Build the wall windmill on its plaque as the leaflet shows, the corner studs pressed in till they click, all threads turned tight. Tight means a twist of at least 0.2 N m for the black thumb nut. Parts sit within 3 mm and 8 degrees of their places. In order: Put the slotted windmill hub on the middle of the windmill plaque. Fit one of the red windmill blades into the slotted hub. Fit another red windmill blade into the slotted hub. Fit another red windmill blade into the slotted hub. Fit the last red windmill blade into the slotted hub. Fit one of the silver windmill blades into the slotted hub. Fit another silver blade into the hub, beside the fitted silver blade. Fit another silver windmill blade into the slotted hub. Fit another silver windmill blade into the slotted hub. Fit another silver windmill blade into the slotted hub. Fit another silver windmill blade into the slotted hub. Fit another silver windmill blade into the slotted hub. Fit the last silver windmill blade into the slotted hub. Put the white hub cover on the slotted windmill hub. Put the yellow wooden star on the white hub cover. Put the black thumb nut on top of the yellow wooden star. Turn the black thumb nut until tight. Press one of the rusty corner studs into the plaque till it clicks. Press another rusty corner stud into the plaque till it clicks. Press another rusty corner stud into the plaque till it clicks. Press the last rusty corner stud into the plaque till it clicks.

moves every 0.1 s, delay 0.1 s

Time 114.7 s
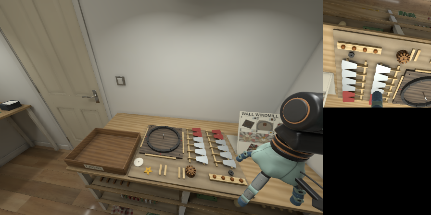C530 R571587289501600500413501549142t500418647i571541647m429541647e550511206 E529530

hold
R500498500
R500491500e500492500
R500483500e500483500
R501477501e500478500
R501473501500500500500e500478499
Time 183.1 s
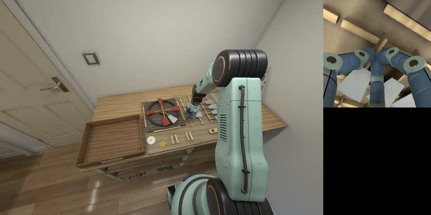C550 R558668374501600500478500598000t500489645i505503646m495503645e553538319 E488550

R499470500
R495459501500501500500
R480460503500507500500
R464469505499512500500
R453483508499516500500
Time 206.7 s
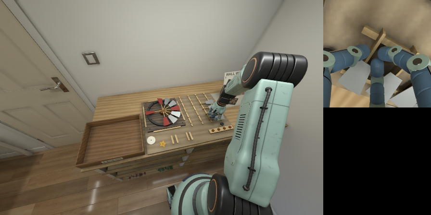C550 R600668369502600500478501598010t500481646i509505647m491505646e575541317 E488550

hold
hold
Rt500504500i495497499m504498500
R500500499
Rt500504500m504497500
Rt500504501i497499500m504498500
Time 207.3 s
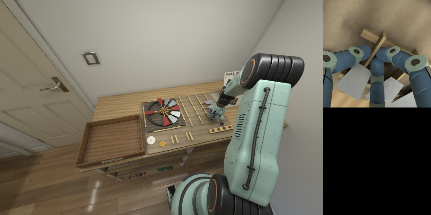C550 R600669369502600500478501598005t500484646i507503647m493504647e575541317 E488550

R500500499t500501500i497499499m503499499
Rt500509495i485492490m514492490
Rt500518489i474486479m525486479
R500499500t500524485i468482470m531483471
R500491500i469483471
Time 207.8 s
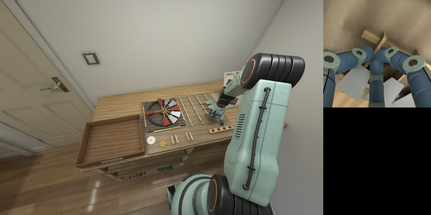C550 R600669368502600500478501598000t500487646i505502647m495502646e575541317 E488550

R500481500i468483471
R497465500500498500500
R491454502499494500500
R472459506499484500500i469483472
R453475510499474500500
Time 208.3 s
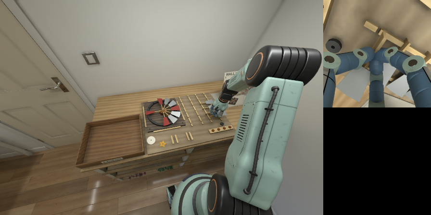C550 R596653369502600500471501596000t500488645i505501646m495502646e569531310 E488550

R444489512499468500500
R441497512500466501500
R439500512500465501500
R440500512500466501500
R439500513500465501500
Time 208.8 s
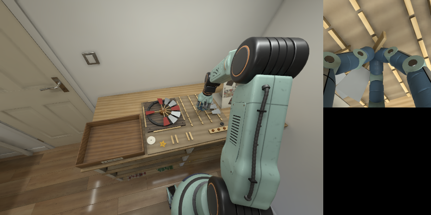C550 R569649375502600500426502567000t500488645i505501646m495502646e557529310 E488550

R439501513499465501500
R440501513500465501500
R439500512500465501500
R440500512500466500500
R440500512500466501500
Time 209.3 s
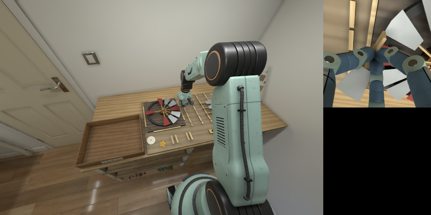C550 R535649382502600500400502506000t500488645i505501646m495502646e542533314 E488550

R439500512500465501500
R441501512500466501500
R445507512500468501500
R452514510500473501500
R469519507501483501500
